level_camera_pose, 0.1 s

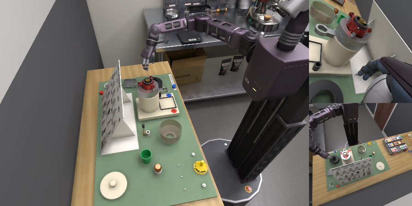R -44 667 941, 1 100 0, -51 0 -86, 65, tips 12 1 105, 20 78 105, 5 78 105, -8 34 56, -18 32 50. Base. Camera 1665, -2 73 69, 100 2 0
R489667485501600500449500414065t500500500i500500500m500500500r500500500l500500500 B500500500

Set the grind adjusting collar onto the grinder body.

R492675484501600500462500408065
